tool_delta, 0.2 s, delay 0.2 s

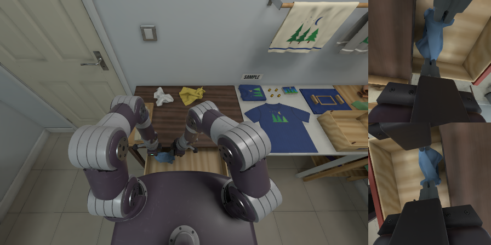R -72 850 320, -46 89 -3, -1 3 100, 3. L -177 855 321, -3 100 -2, 1 -2 -100, 3. Base. Head 0 57. Camera 1631, 0 84 54, 100 0 0

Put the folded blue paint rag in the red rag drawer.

R485461531510501505497 L501540534488500500497 B500500500
